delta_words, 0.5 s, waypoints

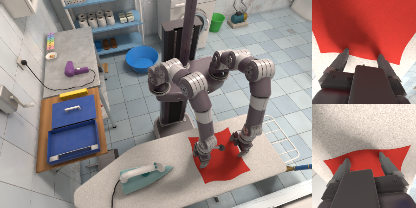R 213 999 328, 0 100 0, -23 0 97, 88. L 428 1000 387, 0 100 1, -24 -1 97, 88. Base. Camera 1118, -2 82 57, 100 2 0

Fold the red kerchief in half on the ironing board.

R down 8 away 1 tipaway 0 L left 1 down 8 tipaway 0 B500500500
